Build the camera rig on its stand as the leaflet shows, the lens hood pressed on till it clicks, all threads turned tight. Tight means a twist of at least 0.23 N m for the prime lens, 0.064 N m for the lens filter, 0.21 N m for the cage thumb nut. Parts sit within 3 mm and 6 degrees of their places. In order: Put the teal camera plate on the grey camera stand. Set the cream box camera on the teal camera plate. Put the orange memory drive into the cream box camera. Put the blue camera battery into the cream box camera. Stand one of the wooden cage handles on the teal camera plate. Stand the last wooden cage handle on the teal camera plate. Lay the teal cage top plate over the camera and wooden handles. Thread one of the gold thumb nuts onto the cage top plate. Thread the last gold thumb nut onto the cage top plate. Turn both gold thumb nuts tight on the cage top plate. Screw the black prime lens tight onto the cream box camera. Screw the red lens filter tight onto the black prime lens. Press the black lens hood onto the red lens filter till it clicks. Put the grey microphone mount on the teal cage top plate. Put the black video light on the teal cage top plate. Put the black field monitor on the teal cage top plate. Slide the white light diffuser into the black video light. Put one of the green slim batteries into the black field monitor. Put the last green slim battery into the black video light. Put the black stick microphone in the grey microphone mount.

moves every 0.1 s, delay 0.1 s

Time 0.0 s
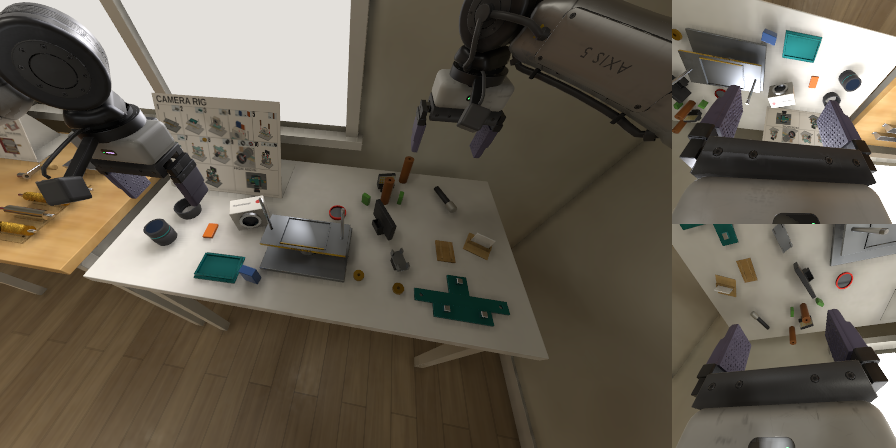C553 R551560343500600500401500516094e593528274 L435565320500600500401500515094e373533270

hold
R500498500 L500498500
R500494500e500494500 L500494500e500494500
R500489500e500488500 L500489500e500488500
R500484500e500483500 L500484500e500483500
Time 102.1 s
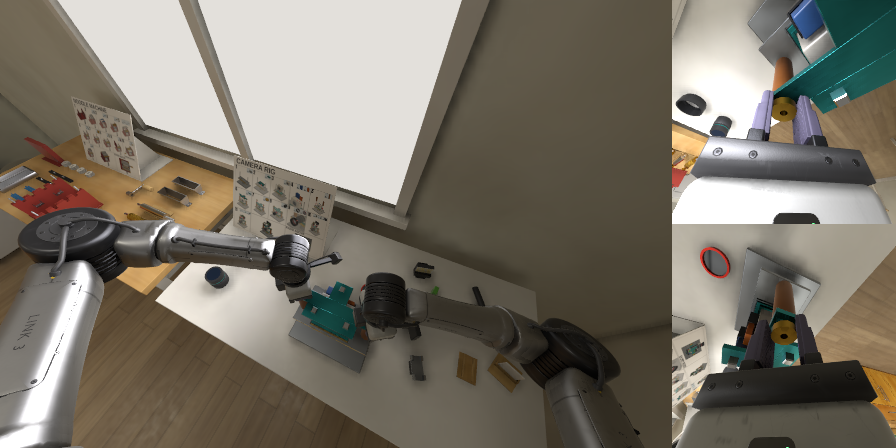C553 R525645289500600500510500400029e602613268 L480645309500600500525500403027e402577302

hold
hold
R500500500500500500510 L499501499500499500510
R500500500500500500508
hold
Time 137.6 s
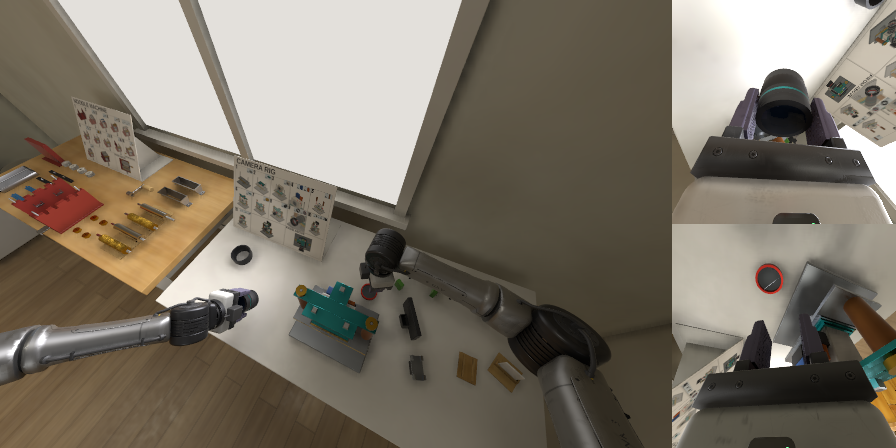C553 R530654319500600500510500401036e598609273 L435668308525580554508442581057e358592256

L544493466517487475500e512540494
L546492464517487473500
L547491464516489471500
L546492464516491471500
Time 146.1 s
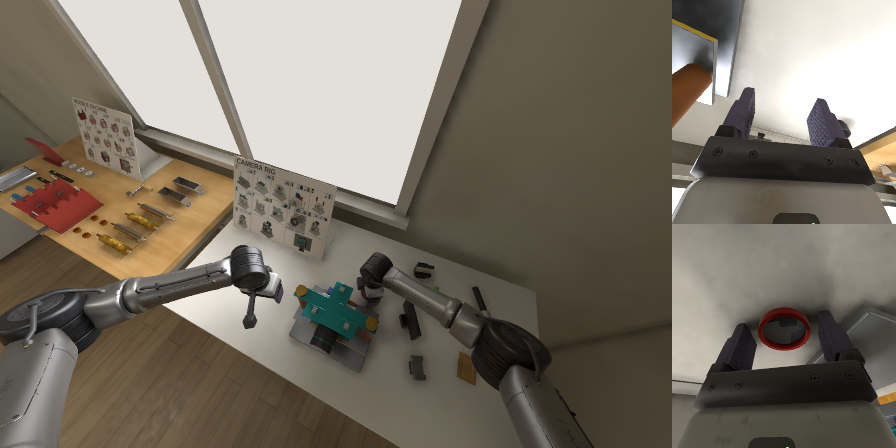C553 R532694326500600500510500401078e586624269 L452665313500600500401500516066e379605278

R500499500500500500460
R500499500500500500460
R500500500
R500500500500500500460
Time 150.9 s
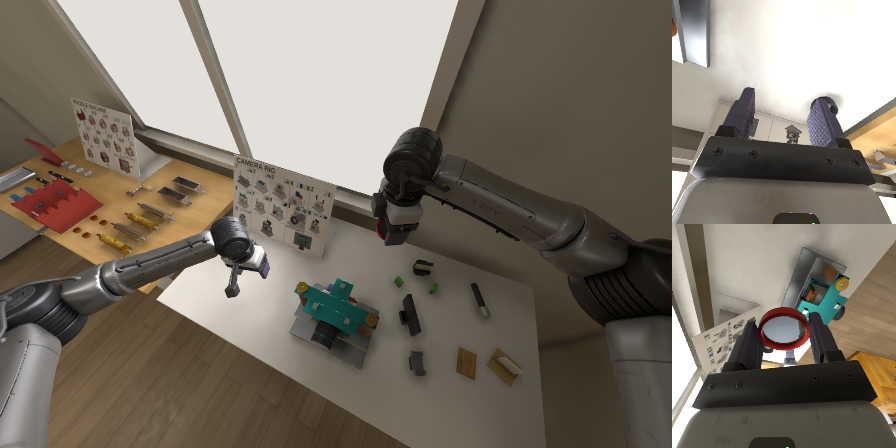C553 R532599326500600500510500401056e599568283 L442654328501600500401500516066e377598280

B449513484
B443514482
B440515481
B441514481
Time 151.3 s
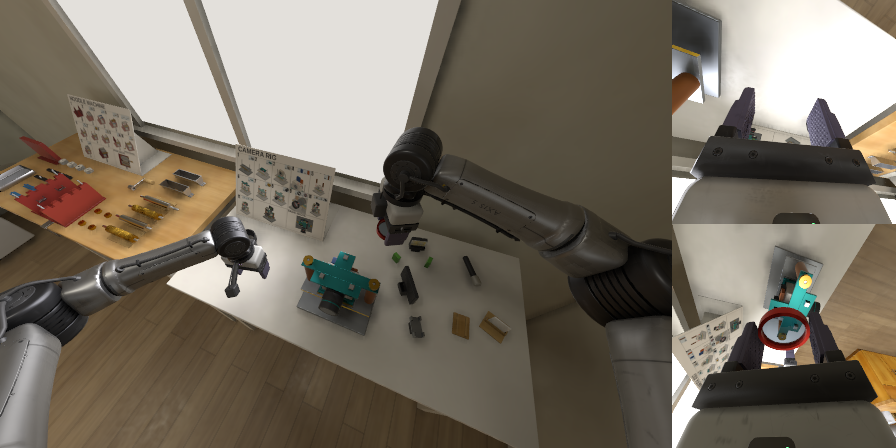C553 R532599326500600500510500401056e600568286 L442654328501600500401501516066e377598281

B444511482
L501500501 B449509484
B457508486
B468506489
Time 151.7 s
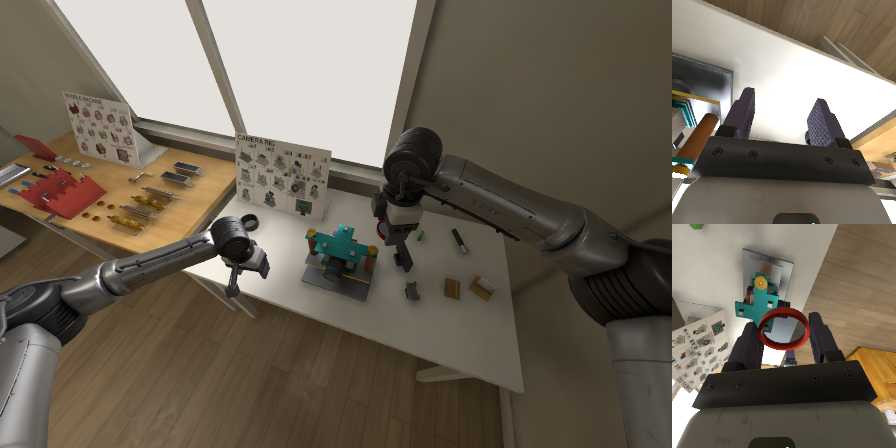C553 R532599326500600500510500401056e599568285 L442655327501600500401501516066e377598281

B481503494
B493501498
hold
hold
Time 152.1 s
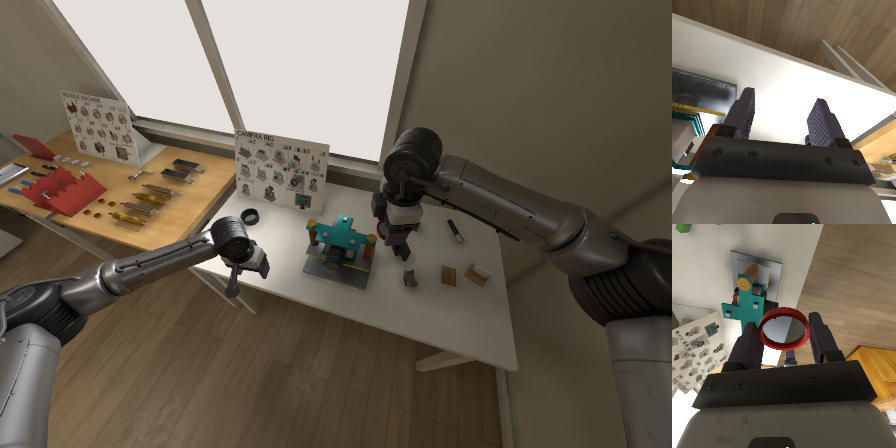C553 R532599326500600500510500401056e599568282 L441655327500600500401500516066e376598279

hold
hold
hold
hold
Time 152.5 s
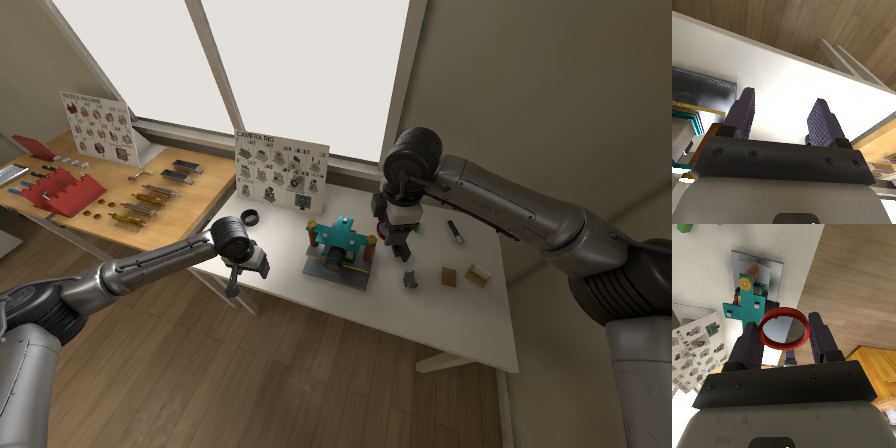C553 R532599326500600500510500401056e599568282 L441655328500600500401500516066e376598279

R495509498502494499500
R490518497504486499500
R487522497506475497500
R488520497508465494500
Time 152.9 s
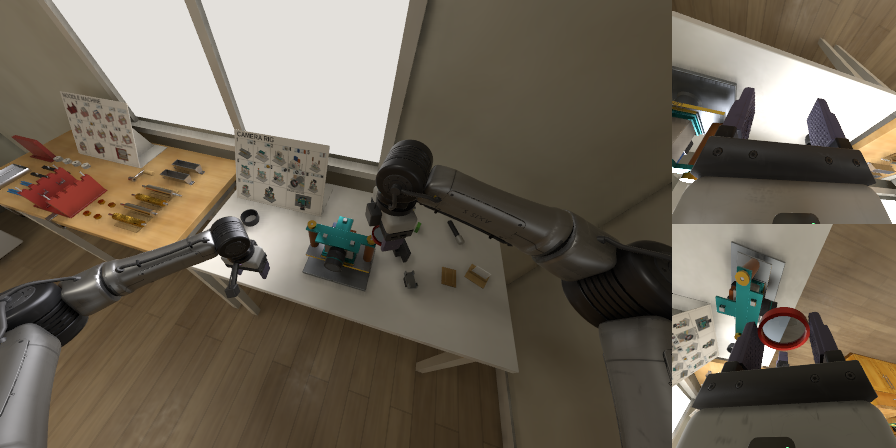C553 R529604325501600504525504403056e598570282 L441655328500600500401500516066e376598279

R490518498509459492500
R491516499509457491500
R491515499509458489500
R491515498509458487500
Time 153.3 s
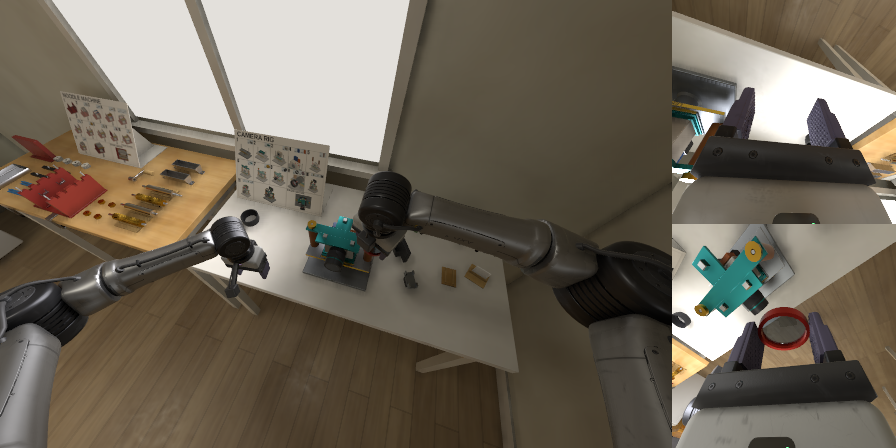C553 R525612324507598520577508437056e597572283 L441655328500600500401500516066e376598279

R492515498508458485500
R492515499507459483500e494493503
R491514499506460481500e489489505
R491514499506461479500
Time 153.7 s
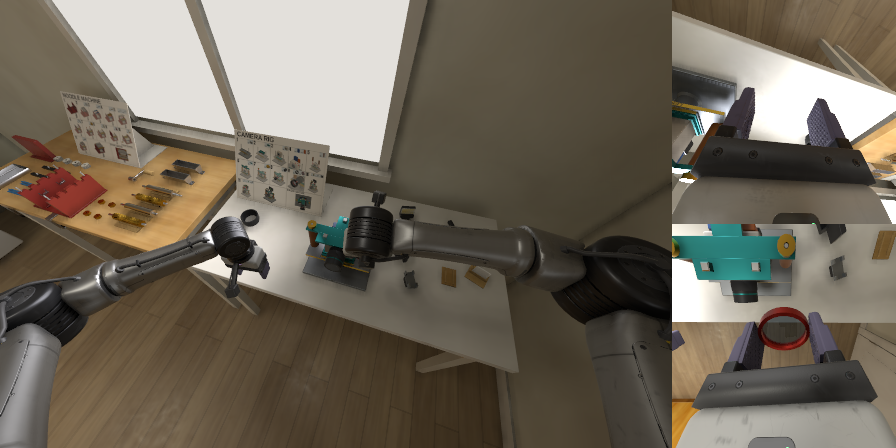C553 R521619324512592537599489495056e594570284 L441655328500600500401500516066e376598279

R491514498506461477500
R492515498505462476500
R492514498504464474500
R491513499504465473500
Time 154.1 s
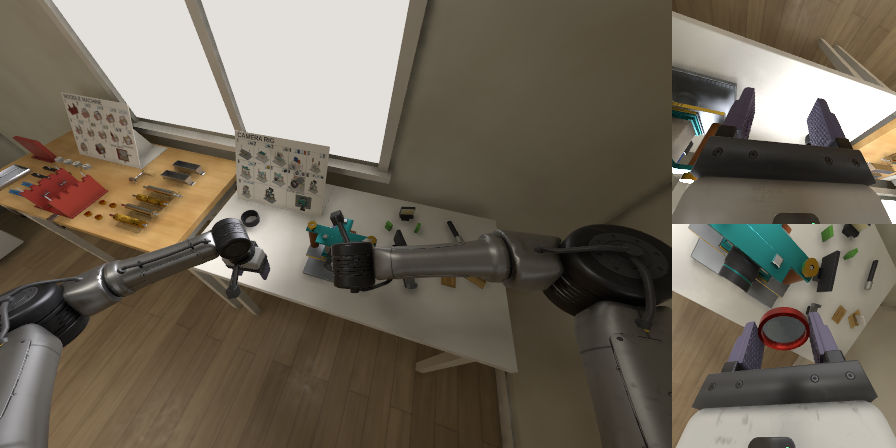C553 R517627323517583553576455547056e589567286 L441656328500600500401500516066e377599279

R491513498503466471500e475483506
R491514498503467470500e471483506
R491514498502469468500e467486506
R491513498502470467500e463485505
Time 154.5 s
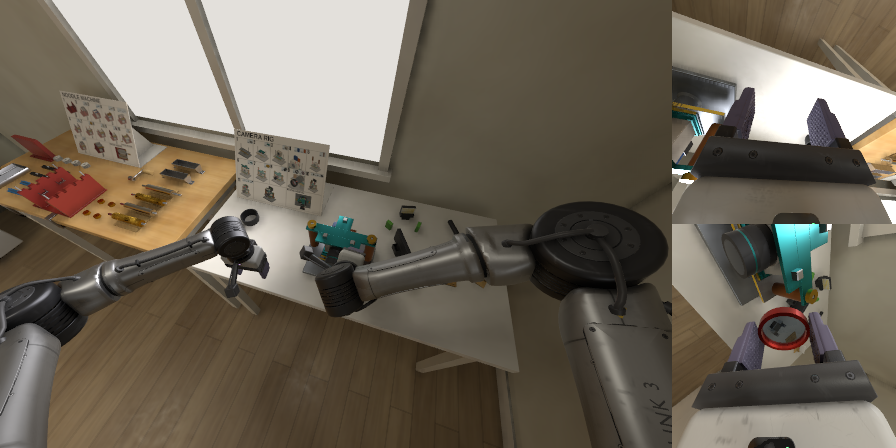C553 R513631322521571567518430569056e577560289 L441654328500600500401500516066e376598279

R491514498501472465500
R492513497501473464500
R491513498501475463500e458497501
R491513498501477462500e470513502
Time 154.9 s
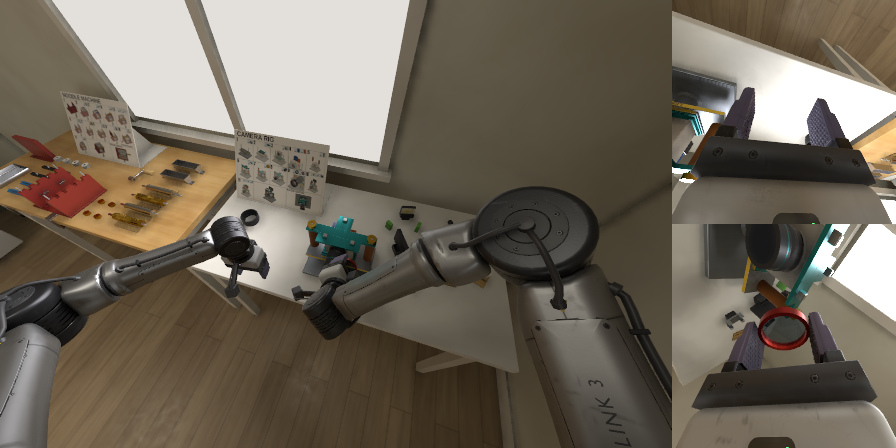C553 R510637322524557578451437561056e560555291 L441654328500600500401500516066e376598279

R491514498500478461500e478522502
R492514497499480460500e484527502
R491513498500482459500e483526501
R491514499500483459500e478524499
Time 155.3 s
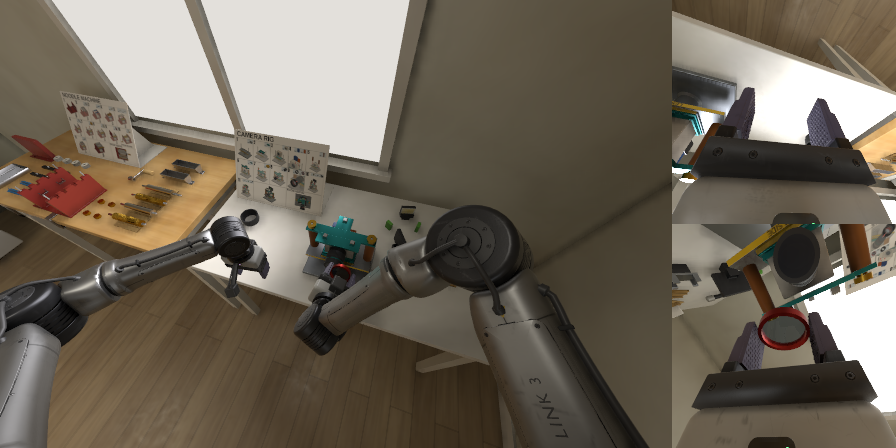C553 R506644321528542587409482538056e548563292 L441654328500600500401500516066e376598279

R491515499499485458500e480526498 Le500499501
R491514499499487457500e483525497
R491514499499489456500e485528496
R491514500499491456500e482528494
